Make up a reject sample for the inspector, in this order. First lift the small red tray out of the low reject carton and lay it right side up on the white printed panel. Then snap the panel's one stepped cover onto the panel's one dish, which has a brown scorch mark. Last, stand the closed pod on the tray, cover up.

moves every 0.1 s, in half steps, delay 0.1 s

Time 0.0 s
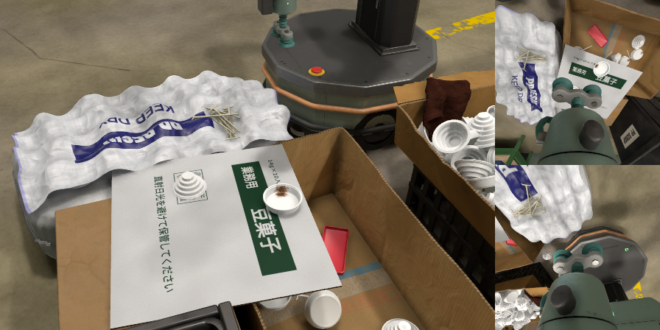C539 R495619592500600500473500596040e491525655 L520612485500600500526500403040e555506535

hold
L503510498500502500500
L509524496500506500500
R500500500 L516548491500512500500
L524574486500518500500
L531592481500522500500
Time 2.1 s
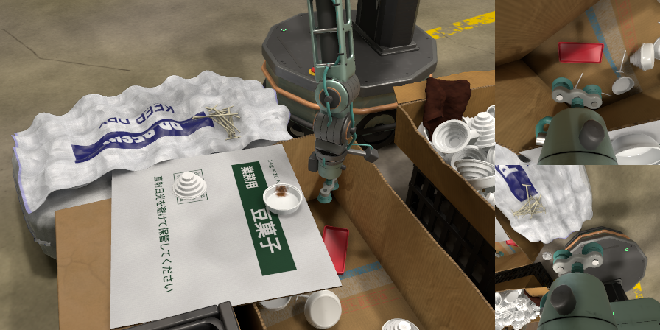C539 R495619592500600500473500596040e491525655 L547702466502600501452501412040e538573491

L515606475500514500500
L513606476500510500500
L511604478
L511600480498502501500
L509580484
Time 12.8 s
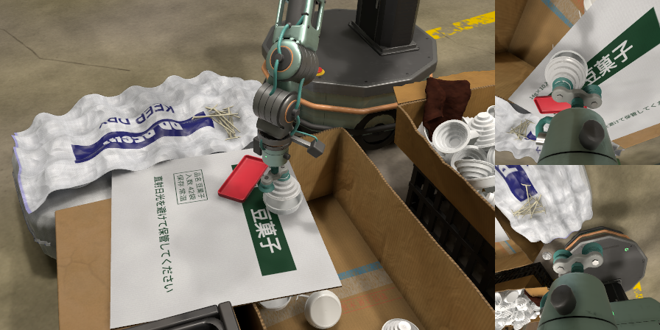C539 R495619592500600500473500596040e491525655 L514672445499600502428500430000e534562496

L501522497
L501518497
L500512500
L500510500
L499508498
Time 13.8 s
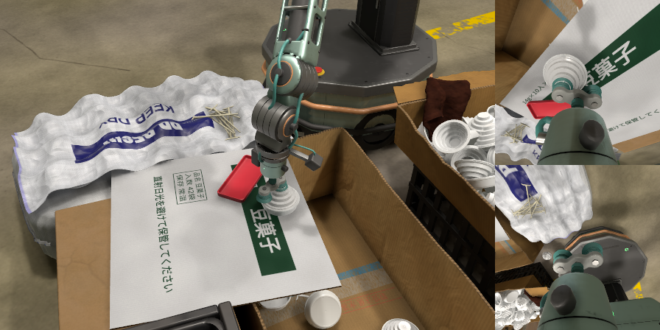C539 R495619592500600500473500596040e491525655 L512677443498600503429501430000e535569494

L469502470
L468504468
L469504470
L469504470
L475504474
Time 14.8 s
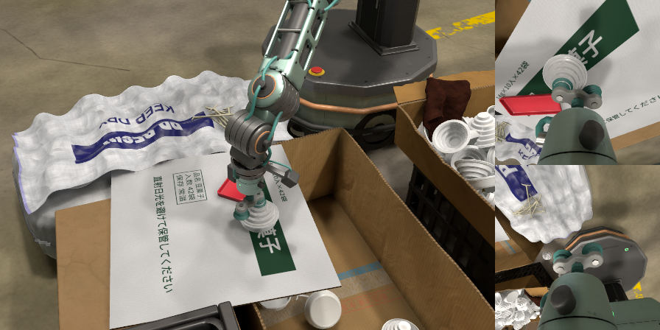C539 R495619592500600500473500596040e491525655 L501677432498600503429501430000e537585491

hold
L499508498
L499512498
L499516498
L501522497
L502526499
L502530499
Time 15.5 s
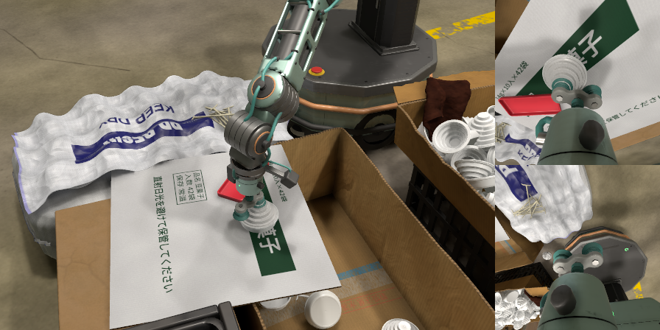C539 R495619592500600500473500596040e491525655 L501678432498600503429500430000e537586491

L502534499
L502538499
L502538499
L502540499
L502542499
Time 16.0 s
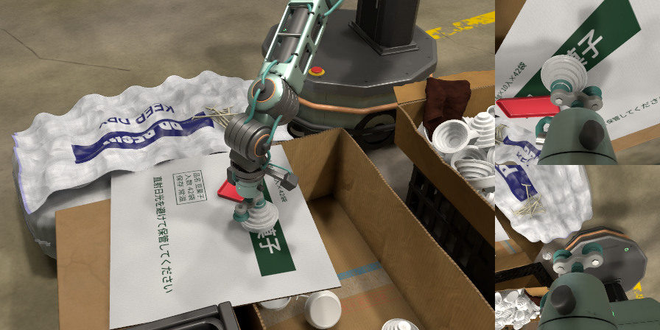C539 R495619592500600500473500596040e491525655 L501679432498600502429500430000e537589491

L502542499
L502544499
L502508499
hold
hold
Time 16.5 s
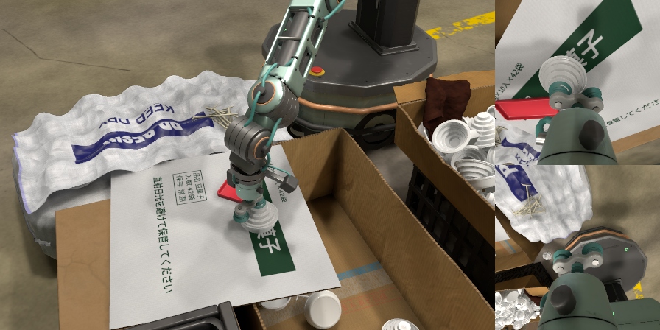C539 R495619592500600500473500596040e491525655 L501681432498600502429500430000e537589491

hold
hold
hold
L503500501
L501488502
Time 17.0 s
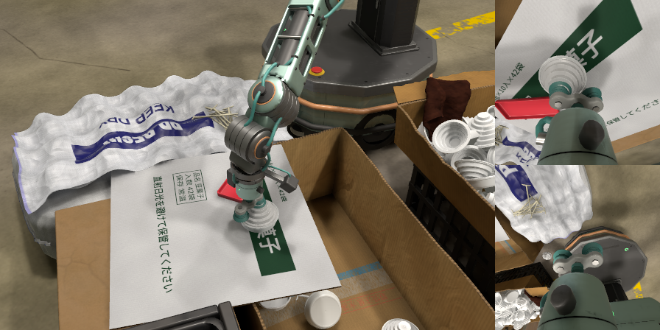C539 R495619592500600500473500596040e491525655 L501680432497600502428500430000e537588491

L499466506
L494446516
L486446546
L479458578
L476474595
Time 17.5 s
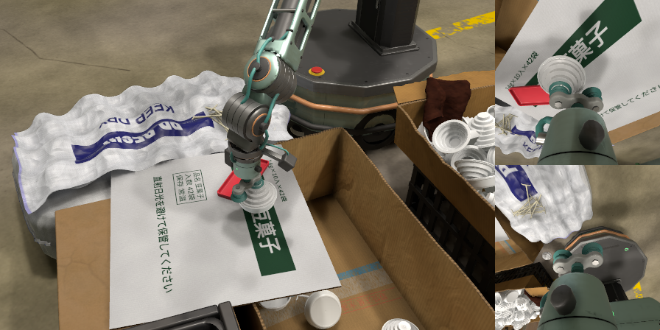C539 R495619592500600500473500596040e491525655 L499670439497600503429500430000e534575493

L478490598
L478506595
L479514585
L486524556
L492528527
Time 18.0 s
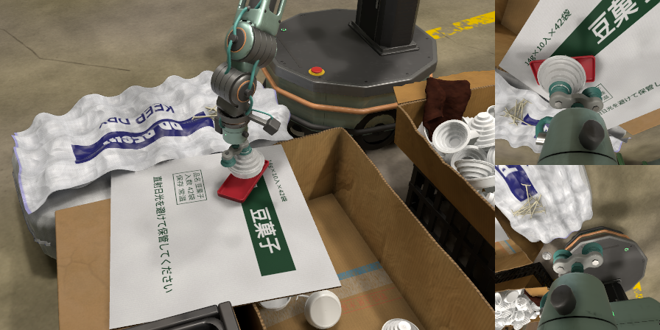C539 R495619592500600500473500596040e491525655 L494670463498600503429500430000e523559506

L497520509
hold
hold
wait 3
L501502497
L499506496
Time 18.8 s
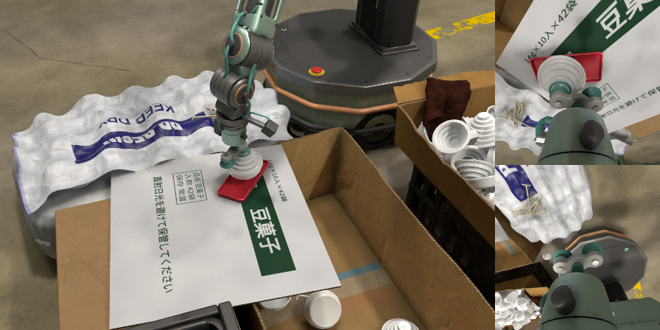C539 R495619592500600500473500596040e491525655 L493673465498600503429500430000e521560507

L498510494
L498510494
L499512496
L501512497
L499510498
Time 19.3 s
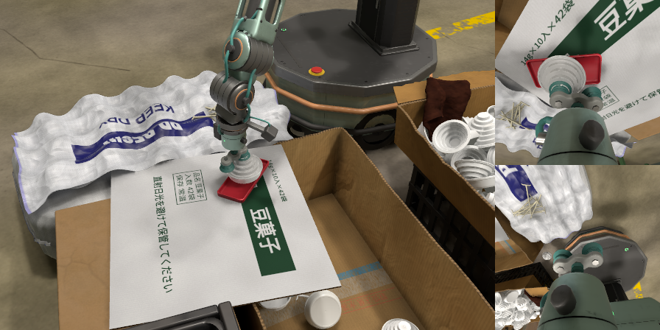C539 R495619592500600500473500596040e491525655 L493675464498600503429501430000e521563506

L499510498
L500512500
L500500500
hold
hold
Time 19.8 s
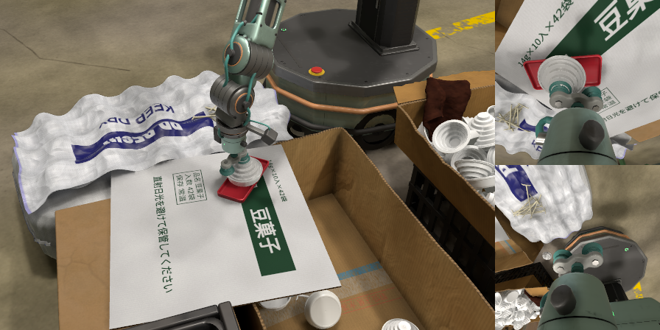C539 R495619592500600500473500596040e491525655 L493677464498600503429500430000e521564506

hold
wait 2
L500500500495502503530
L500500500500500500500
L499500498500500500500
hold
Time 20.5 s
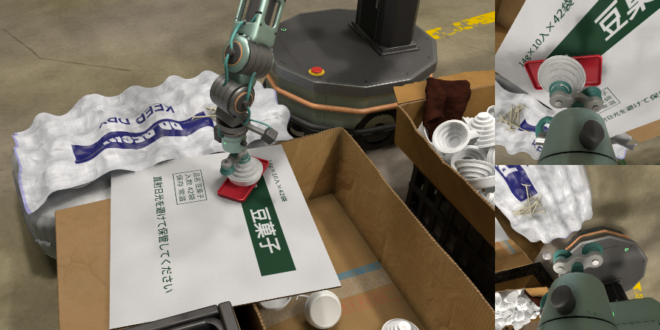C539 R495619592500600500473500596040e491525655 L493677464498600503429501430040e521564506

hold
L500498500
L500488500
L501470502
L502448503
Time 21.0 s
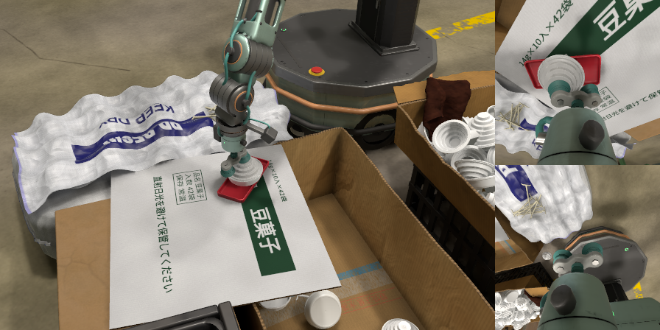C539 R495619592500600500473500596040e491525655 L493675463498600503428501430040e521563506

L508430512
L518420522
L525420529
L530430533
L527446532
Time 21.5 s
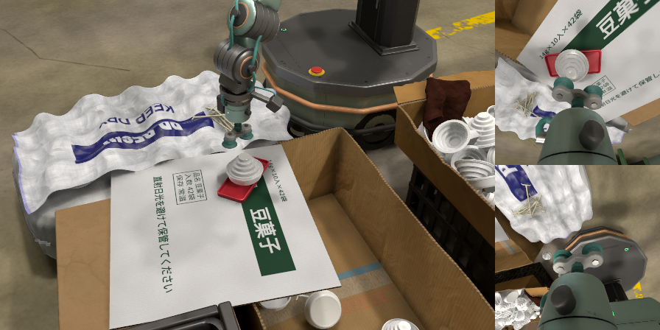C539 R495619592500600500473500596040e491525655 L496658468497600502429500430040e524546512

L522464524
L512482514
L503494505
hold
L500500500
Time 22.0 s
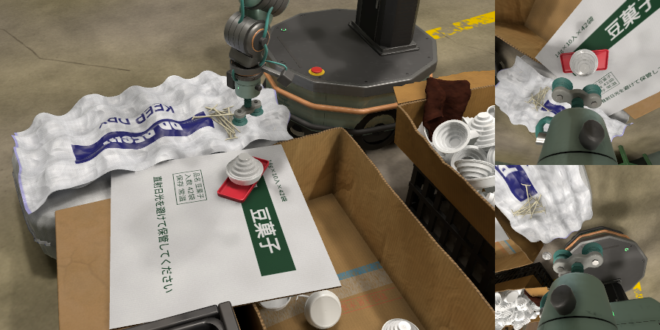C539 R495619592500600500473500596040e491525655 L501649473497600503429500430040e527537517

hold
hold
hold
hold
hold
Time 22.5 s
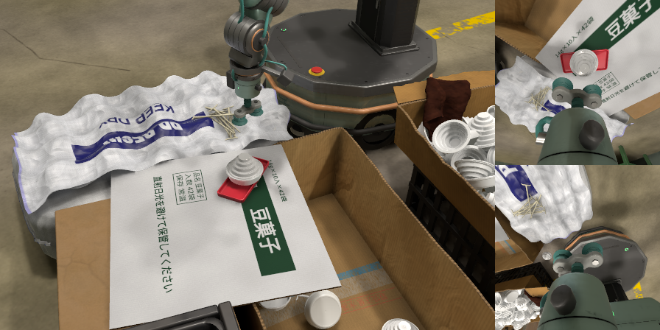C539 R495619592500600500473500596040e491525655 L501649473498600503429500430040e527537517

hold
hold
hold
hold
hold
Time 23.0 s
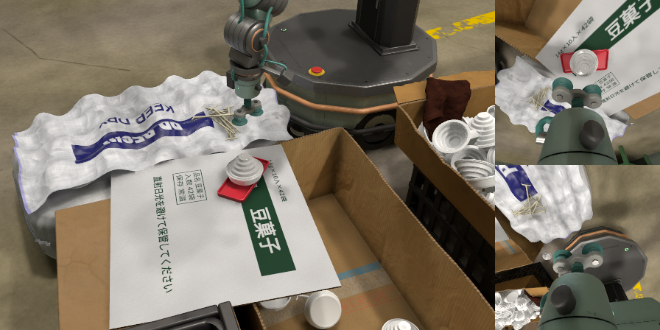C539 R495619592500600500473500596040e491525655 L501649473498600503429500430040e527537517

done
